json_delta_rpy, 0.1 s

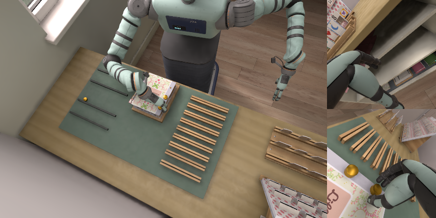R 522 -41 854, 0 0 -100, 30 95 0, 30, tips 13 18 105, 18 61 106, 3 61 105. L 247 505 720, -1 0 -100, -100 0 1, 81, tips 13 10 103, 18 -89 104, 3 -90 105. Base. Camera 885 182 1832, -34 -19 -92, -26 96 -10

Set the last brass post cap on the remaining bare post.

{"right": {"position": {"x": 0.0, "y": 0.0, "z": 2.0}}}
